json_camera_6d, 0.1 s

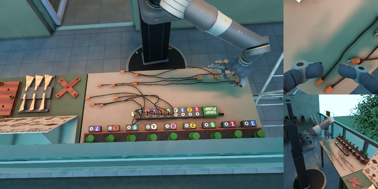R 477 -79 1016, -1 44 90, -61 -72 34, 23, tips 0 -24 158, 30 125 157, 0 22 160, -30 122 159. Base. Camera 1009, -7 -41 -91
{"arm": {"position": [0.477, -0.079, 1.016], "rotation": [-0.795, 0.542, -0.272, -0.606, -0.718, 0.342], "gripper": 0.023, "thumb": [0.000, -0.024, 0.158], "index": [0.030, 0.125, 0.157], "middle": [0.000, 0.022, 0.160], "ring": [-0.030, 0.122, 0.159]}, "base": [0.000, 0.000, 0.000]}

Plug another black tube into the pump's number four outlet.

{"arm": {"position": [0.510, -0.093, 1.023], "rotation": [-0.831, 0.544, -0.112, -0.545, -0.758, 0.358], "gripper": 0.023, "thumb": [0.000, -0.024, 0.158], "index": [0.030, 0.125, 0.157], "middle": [0.000, 0.022, 0.160], "ring": [-0.030, 0.125, 0.156]}, "base": [0.000, 0.000, 0.000]}
